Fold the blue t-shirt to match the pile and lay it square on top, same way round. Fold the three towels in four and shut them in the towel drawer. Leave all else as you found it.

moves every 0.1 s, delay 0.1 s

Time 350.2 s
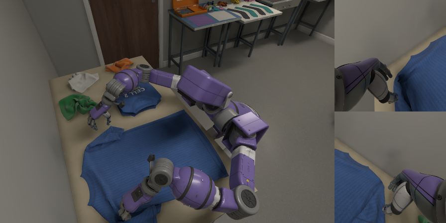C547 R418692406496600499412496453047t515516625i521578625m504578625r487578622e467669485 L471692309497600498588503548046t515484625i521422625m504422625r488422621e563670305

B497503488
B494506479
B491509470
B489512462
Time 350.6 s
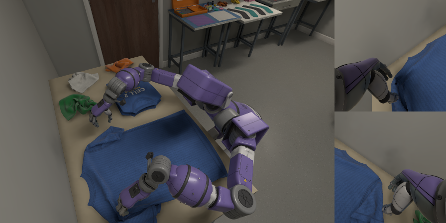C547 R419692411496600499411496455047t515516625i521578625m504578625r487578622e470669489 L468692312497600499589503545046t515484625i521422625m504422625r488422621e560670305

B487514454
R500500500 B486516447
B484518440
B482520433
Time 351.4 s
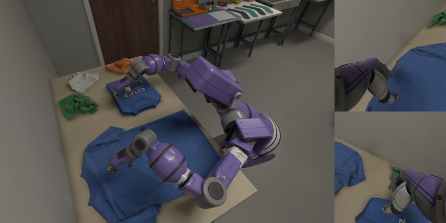C547 R440692462496600500401496490047t515516625i521578625m504578625r487578622e511669515 L452692352497600500599503511046t515484625i521422625m504422625r488422621e538670312

B478527413
B477527413
B477527412
B478526415
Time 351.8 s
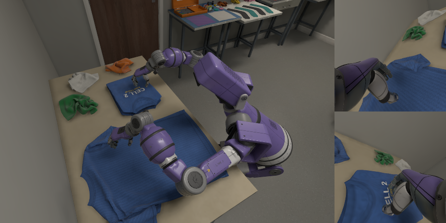C547 R465692491496600501401496515047t515516625i521578625m504578625r487578622e547669526 L449692383497600501599503486046t515484625i521422625m504422625r488422621e522670323

B478526416
B478525418
B479525420
B480523425
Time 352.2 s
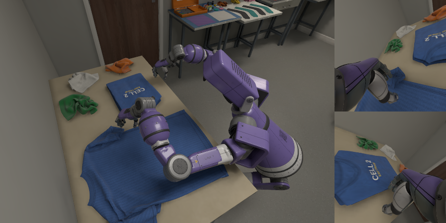C547 R495692513496600502407496538047t515516625i521578625m504578625r487578622e583669527 L454692411497600501593503463046t515484625i521422625m504422625r488422621e510670336

L499501500 B481521430
B483519436
B485517442
B487515450
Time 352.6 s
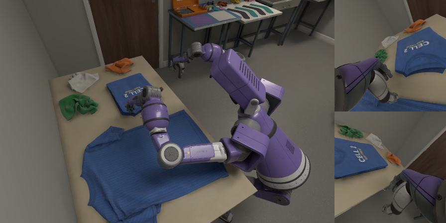C547 R523692525497600502416496555047t515516625i521578625m504578625r487578622e613669522 L463692433497600502584503445046t515484625i521422625m504422625r488422621e503670349

B488513457
B490510466
B493507476
B496504485
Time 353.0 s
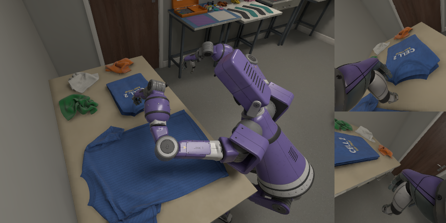C547 R539692529497600503423496563047t515516625i521578625m504578625r487578622e631669515 L469692444497600502577503437046t515484625i521422625m504422625r488422621e500670358

B498502492
hold
hold
hold
R498500494 L498500499
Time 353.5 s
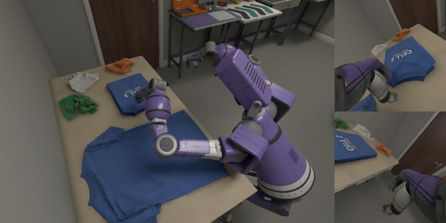C547 R543692531497600503425496566047t515516625i521578625m504578625r487578622e634669513 L471692447497600502576504435046t515484625i521422625m504422625r488422621e499670360

R497500487 L495500498
R495500478500501500500 L492500496500499500500
R493500472i500499500m500499500 L489500494
R490500463499502499500 L485500492499498499500
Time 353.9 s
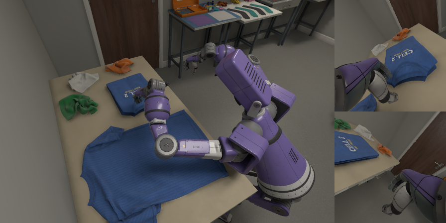C547 R542692527497600503425496566047t515516625i521578625m504578625r487578622e633668513 L470692447497600502576503435046t515484625i521422625m504422625r488422621e499671359

R489500457499502499500t500501500r500499500 L481501491
R489501454499502499500 L479501490500498500500
R490502453499502499500t500502500 L477501488500498500500
R490502453499502499500t500501500 L476501488500498500500
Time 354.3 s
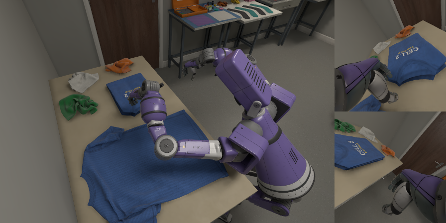C547 R538692509498600502427497568046t515516625i521577625m504577625r487578622e626667512 L462692443498600501577502437046t515484625i521422625m504422625r488422621e499671358

R490502453499502499500 L474502487499498499500
R490502453499502499500 L472503485499498499500
R490502454499502499500i500499500m500499500 L471503485500498500500
R491503454499502500500 L469503484500497500500e500498501
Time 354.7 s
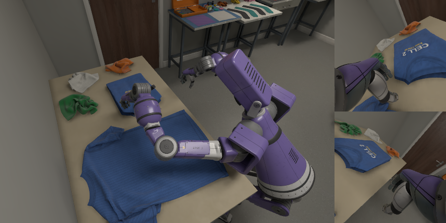C547 R534693490499600501429499570045t515517625i521577625m504577625r487577622e615665509 L451693438500600501579501439046t515484625i521422625m504422625r488422621e499671358

R492505454499503500500t500501500m499500500r500498500e470490484 L466505482499497500500e500496503
R494511455500507500500t500506499i500498500m500499500e471482481 L465509481500497500500
R495518458500511500500t500502500m500498500e471476476 L465515481500498501500
R496526463501513500500t500506499i500496500e471483476 L466522481501498502500
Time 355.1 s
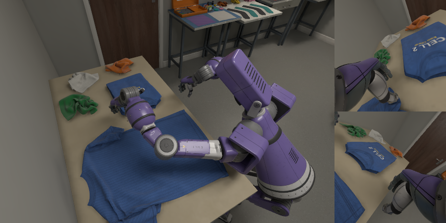C547 R530696471499600501433499574042t515519624i521576625m504576625r487576622e603660502 L438695431500600500581500442046t515484625i521422625m504422625r488422621e499671359

R497533470500512500500t500499500i500499500m500498500r500499500e473491477 L469527483
R498533476500510500500m500499500e476498480 L472527485501498502500
R498528481500508501500r500499500 L477523488
R499522487500506501500 L483518491
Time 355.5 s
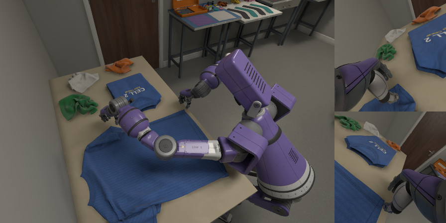C547 R529707458499600502447498584038t515521624i521573625m504574625r487575622e592655493 L425705424499600501583502444046t515484625i521422625m504422625r488422621e499674361

R499516491500505500500 L488512494
R500508495 L494506497
hold
hold
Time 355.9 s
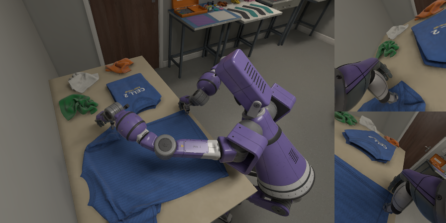C547 R528714454499600502453498588039t515520624i521574625m504574625r487575622e587658490 L420711421498600502583502444046t515484625i521422625m504422625r488422621e499676363

hold
R499500500 L501500499
L503501497i500501500m500501500r500501500
R498501499 L504502494
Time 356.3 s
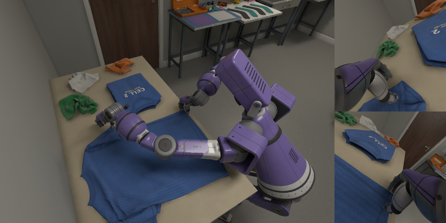C547 R528714454499600502453498588039t515520624i521574625m504574625r487575622e587658490 L419711420498600502583503444046t515484625i521422625m504422625r488422621e499676362

R497501499 L505502493t500498500i500501500r500502500
R497502498 L506504491t500499500i500501500m500501500
R497503498 L507506491r500502500
R497505498 L505509492500501500500t500494499i500503500m500502500
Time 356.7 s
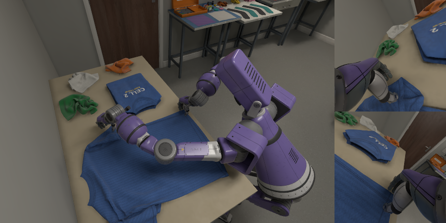C547 R527715453499600502453498588039t515520624i521574625m504574625r487575622e586659489 L421711418498600502583503444045t515483625i521423625m504423625r488423621e499678357

R498506499 L503511496500502500500t500499500i500501500m500501500
R499507500 L501513498500503500500
R500507500 L500511500500504500500
R500505500 L500508500
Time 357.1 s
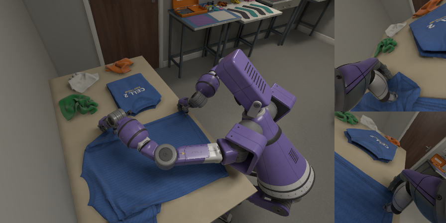C547 R526717453499600502453498588039t515520624i521574625m504574625r487575622e585660488 L423716416497600502582503442041t515481624i521425625m504425625r488424621e500680353

R500503500 L500505500500502500500
L500503500
L500501500500501500500
L500500500
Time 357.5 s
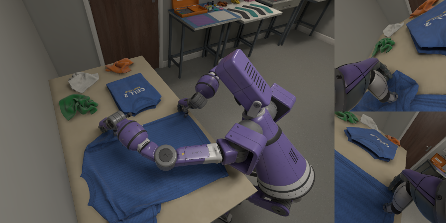C547 R527719453499600502453498588039t515520624i521574625m504574625r487575622e585661488 L423718415497600502580503440041t515481625i521425625m504425625r488424621e500681353

hold
Lt500497500i500503500m500503500r500502500
Lt500492499i500504500r500506500
Lt501478495i500512498m500506499
Lt503467489i499518495m500510497r500506500
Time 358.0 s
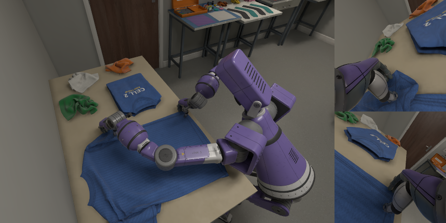C547 R527719453499600502453498588039t515520624i521574625m504574625r487575622e585661489 L423718415498600501579503439036t515478624i521427625m504427625r488427621e500681353

Lt502475491i499515496m500510497r500505500
Lt501491498i500507499m500506499r500506500
Lt500502502i500503500r500505500
Lt500503502i500503500m500501501r500505500
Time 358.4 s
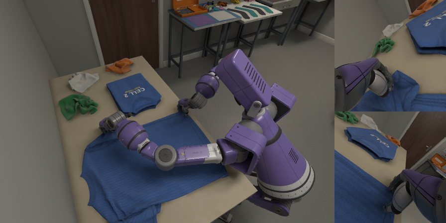C547 R527719453499600502453498588039t515520624i521574625m504574625r487575622e585661489 L423718415498600501579503439000t517453618i520440623m504437623r488434621e500681353

Lt500501501i500504499m500503500r500505500
Li500503500
Lt500496499i500504499m500503500r500503500
Lt502485493i500510496m501506498
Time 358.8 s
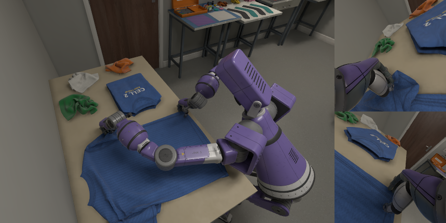C547 R527719453499600502453498588039t515520624i521574625m504574625r487575622e585661489 L423718415498600501579503439000t516455620i520444623m504440623r488441621e500681353

Lt503479490i500514495m501507498r500502500
Lt503480489i499515494m500507498r500502500
Lt503480489i498516493m500507498r500502500
Lt503480488i498517492m500508497r500503500
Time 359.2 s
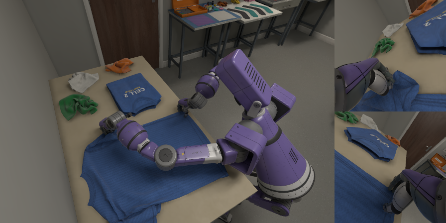C547 R527719453499600502453498588039t515520624i521574625m504574625r487575622e585661489 L423718415498600501579503439000t516450619i521444624m504443623r488443621e500681353

Li500518492m501508497
Lt504479488i502519492
Lm501508497r500501500
Lr500501500
Lt504478488i502520491m501509496r500502500
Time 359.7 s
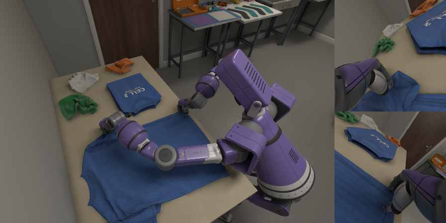C547 R527719453499600502453498588039t515520624i521574625m504574625r487575622e585661489 L423718415498600501579503439000t515450619i518443624m504444624r488446621e500681353

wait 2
Li499521491m501510496
Lt504479487
Lt504478487r500501500
Li499521490m500510495
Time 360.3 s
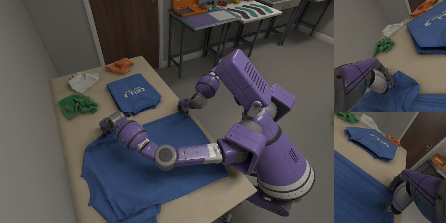C547 R527719453499600502453498588039t515520624i521574625m504574625r487575622e585661489 L423718415498600501579503439000t516449619i520444625m504445625r488449621e500681353

Li499522490
Lt504477486m500510495r500501500
hold
Lm501510495
R500501500
R500502500
R500502500
R500502500
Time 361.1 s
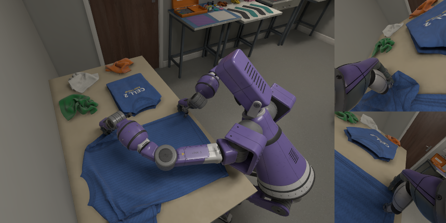C547 R527719453499600502453498588039t515520624i521574625m504574625r487575622e585661489 L423718415498600501579503439000t515449619i519444625m503446624r488450621e500681353

R500502500
R500502500
R500502500
R500502500t500502500i500498500m500498500r500497500
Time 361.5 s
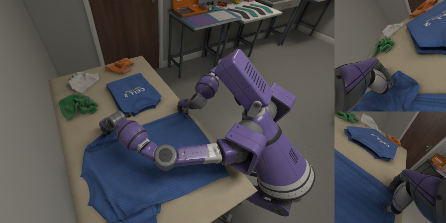C547 R526720453499600502453498588039t515520624i521574625m504574625r487575622e585661489 L423718415498600501579503439000t515449619i519444625m503446624r488450621e500681353

R501503499t501511498i500493499m500497499r500494500
R501502498t502525494i500486497m500493498
R501502498t504536487i499480494m500489497r500496500
R501501498t503530487i499482494m500489497r500496500
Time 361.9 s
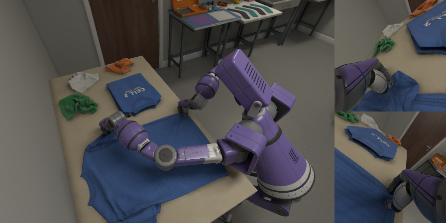C547 R527720452499600502453498588014t516537621i521563623m504568624r487569622e585662488 L423718415498600501579503439000t515449619i519444625m503446624r488450621e500681353

R502500498t502516493m500491498r500494500
R502501498t501510496i500490497r500494500
R501502498t501509497i500489497m500496500r500495500
R501502497i500489497r500496500
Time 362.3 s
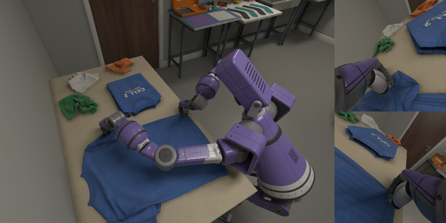C547 R527720452499600502453498588000t517546618i520560623m504561623r487562622e584662488 L423718415498600501579503439000t515449619i519444625m503446624r488450621e500681353

R501502497t501507498m501496500r500497500
R502502497t501510496i500487496m501495499r500497500
R502502497t501512495i499486496m500494498r500497500
R502503497t502516492i499484494m500493497
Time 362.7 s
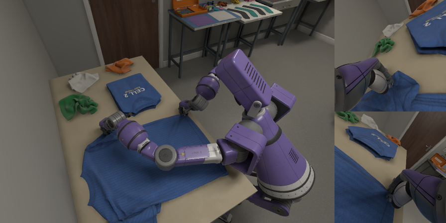C547 R528720451498600502453497588000t517546619i521559624m504560624r487558622e584662488 L423718415497600501579503439000t515449619i519444625m503446624r488450621e500681353

R501503497t502521489i499481492m500491496r500498500
R502502497m501491497
R502502497t503522488i499480492
R502502497t503523488i498479492m501491497r500498500
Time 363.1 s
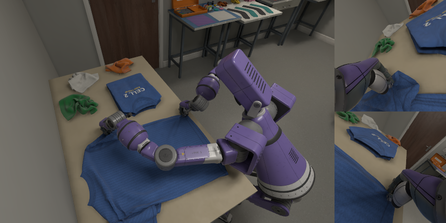C547 R528720450498600502453497588000t517547620i521559624m504558624r487556622e584662487 L423718415498600501579503439000t515449619i519444625m503446624r488450621e500681353

R502502497m500490496
R502502497t503524487i501478491m500490496r500498500
Rt505525486i504477490r500498500
Rm501490495
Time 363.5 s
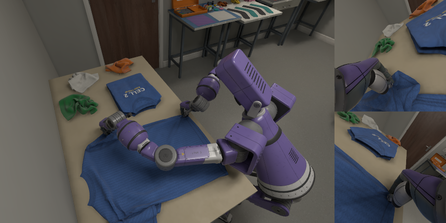C547 R529720449498600502453497588000t514547620i516559625m504557624r487554622e583661487 L423718415498600501579503439000t515449619i519444625m503446624r488450621e500681353

hold
Ri501476490
R500501500r500499500
Rt503525486
R500502499m500490495
Rt504526485
hold
R500502500i501476489
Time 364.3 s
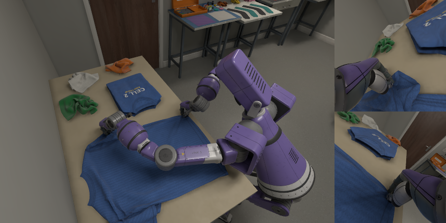C547 R529720448499600502453497588000t516547621i519559626m503555624r487552622e583661487 L423718415497600501579503439000t515449619i519444625m503446624r488450621e500681353

hold
R500500499 L500497500
R501498499t504526485e500491497 L500493500
R501495498e500487496 L500488499
R502493497e501486495 L500484498
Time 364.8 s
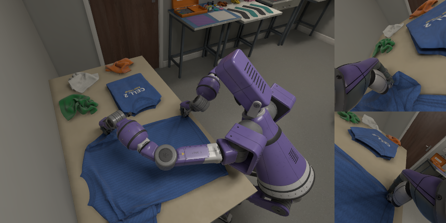C547 R529719448499600502453498588000t516547621i518559625m503555624r487552622e583660486 L423717415497600501579503439000t515449619i519444625m503446624r488450621e500681353

R502491496r500499500e500489495 L499480496
R503491495 L499477495500501500500
R503489495 L500474493500502500500
R503491494 L501476490500503500500
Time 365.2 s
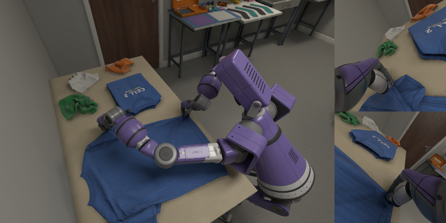C547 R530716446499600502453498588000t516547621i518559626m503555624r487551622e584655485 L423708414497600502579503438000t515449619i519444625m503446624r488450621e500678353

R503492494 L500478488500503500500
R503493494 L500479487500503500500
R503494495 L500482488
R502495496 L500485488500502500500
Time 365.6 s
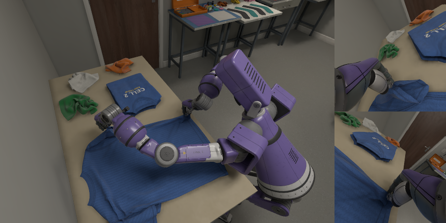C547 R531712444499600502453498588000t516547621i518559626m503555624r487551622e583654484 L423699409497600502576503435000t515449619i519444625m503446624r488450621e500674352

R502497496 L500490491
L500492493500501500500
R501499499 L500496497500501500500
hold
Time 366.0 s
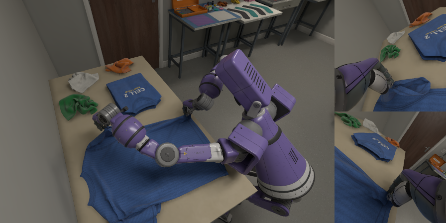C547 R532711443499600502453498588000t516547621i518559626m503555624r487551622e583653483 L423695405497600502575503434000t515449619i519444625m503447624r488450621e500672351

R500500500
hold
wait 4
R500499499 L501496499
R501498498 L501491497
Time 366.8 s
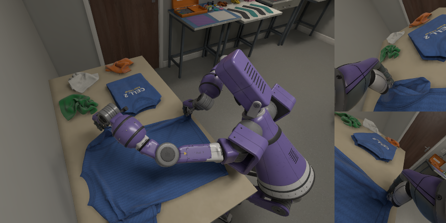C547 R532711443499600502453498588000t516547621i518559626m503555624r487551622e583653483 L423695405497600502575503434000t515449619i519444625m503447624r488450621e500672351

R502496498 L501485493500501500500e501491499
R502495497 L501482491e501488499
R502494496 L502477488500502500500
R503494495 L502475486500502500500
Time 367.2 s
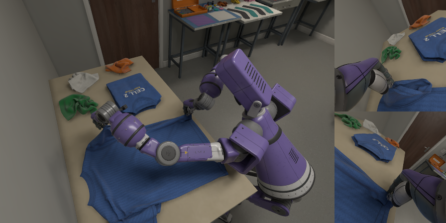C547 R533710442499600502453498588000t516547621i518559626m503555624r487551622e583652482 L423689403498600502574503433000t515449619i519444625m503447624r488450621e501669351

R503493494 L503472484500502500500
R503493494e501488494 L504474482500503500500
R503493494e502485493 L505476480500503500500
R504494493e502486493 L506479477500503500500
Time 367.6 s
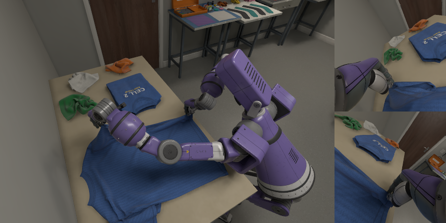C547 R534707439499600502453498588000t516547621i518559626m503555624r487551622e583649481 L424678396498600503571504430000t515449619i519444625m503447624r488450621e501664350

R505496492e499493493 L509485474500503500500
R505498492e498495493 L510492472500503500500
R504499491e498497496 L511499471501503501500
R504500492 L512506472502503501500
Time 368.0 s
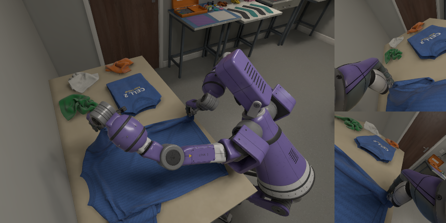C547 R536705436499600502453497588000t516547621i518559626m503555624r487551622e583645478 L428672385497600503568504427000t515449619i519444625m503447624r488450621e503662344

R504501493 L512512472502502501500r500501500
R504502494 L512515474502502501500i500523489
R503502494 L512516474502502502500
R503503494 L512517475502503501500t505477486
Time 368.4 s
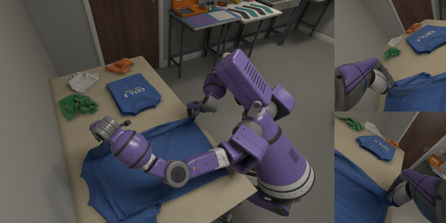C547 R537706433499600502453498588000t516547621i518559626m503555624r487551622e582645477 L433677374495600506566508425000t515449619i520444625m504447624r488450621e507668330

R503503494 L511519475502502501500
R503503495 L511519476502502501500
R503503495 L512519476502502501500
R503503495 L512519476502502501500
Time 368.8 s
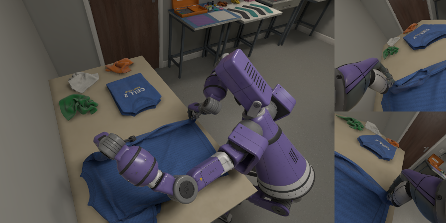C547 R538707431499600502453498588000t516547621i518559626m503555624r487551622e581645475 L437685364493599509563511424000t516448619i521444625m504449623r488450621e514673317

R503503495 L511519476503502502500
R503503495501500500500 L511519477503501502500
R503505495 L511520477503501502500
R503506495501500501500 L511521477503500502500
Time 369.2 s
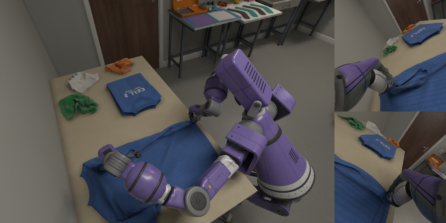C547 R539708429499600503453497588000t516547621i518559626m503555624r487551622e579646473 L442692355490599512562516423000t516448619i521444625m504449623r488450621e523674307

R503506495 L511521477503500502500e522503481
R503506495 L511521478503500502500
R502507495501500500500 L510522479503500502500
R502507495e494509497 L510523480503500501500
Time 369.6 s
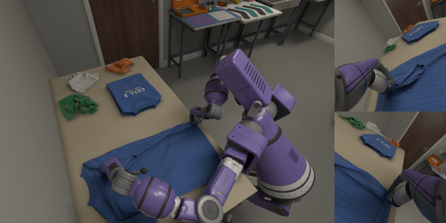C547 R541711427498600503453496588000t516547621i518559626m503555624r487551622e578646472 L446701346487598516561521424000t516448619i521444625m504450623r488450621e533675298

R502507496e494511498 L509521482503500501500
R501506497 L507517486502500501500
R501505498501500501500 L506513490501501501500
L504509493
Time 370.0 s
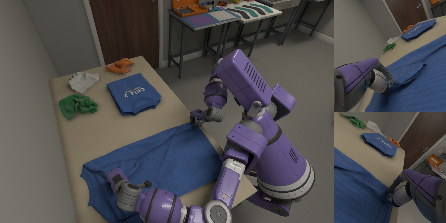C547 R541714425498600504453495588000t516547621i518559626m503555624r487551622e576650470 L449709339485597520561525424000t516448619i521444625m504450623r488450621e540676294

R501502499 L502505496
R500501500
hold
hold
hold
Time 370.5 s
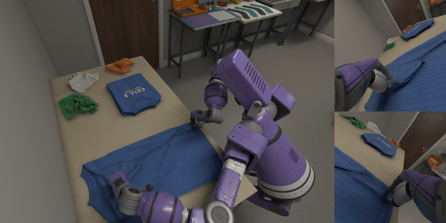C547 R541714425497600505453494588000t516547621i518559626m503555624r487551622e575650470 L450711338485597520560525424000t516448619i521444625m504450623r488450621e541676293

hold
L500501500501500501500
R500501500 L500503500
R500502501 L500505500502499502500
R500503501 L500507501502499502500
